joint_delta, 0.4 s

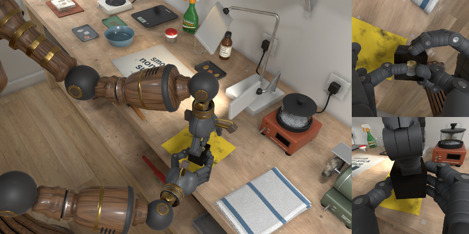R joints 36 -12 39 83 -60 -14, 695 121 1024, 34 94 -9, 94 -34 0, 44, tips 0 -32 145, 23 29 146, 0 29 146, -23 29 146. L joints 48 -10 59 -6 -102 76, 705 133 1050, 8 -3 -100, -34 -94 0, 9, tips 0 16 129, 23 -82 143, 0 -11 130, -23 -82 143. Torso joints 917. Camera 682 -499 1820, -7 70 -72, 99 14 4

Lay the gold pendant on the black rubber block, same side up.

R499500502500500501485t500513497i500493498m500492499r500493499 L499500502500500500498t500501500i500500500m500501500r500500500
